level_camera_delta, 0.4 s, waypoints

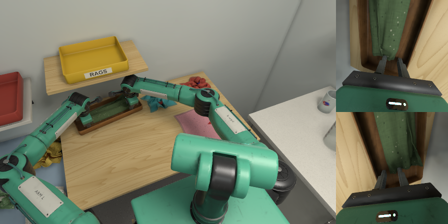R -208 886 851, -15 96 25, -50 -29 82, 32. L -413 886 725, -15 96 24, 51 29 -81, 32. Base. Camera 921, 0 74 67, 100 -1 0

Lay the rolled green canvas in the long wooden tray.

R499515501486500492500 L500515502487500492500 B500500500
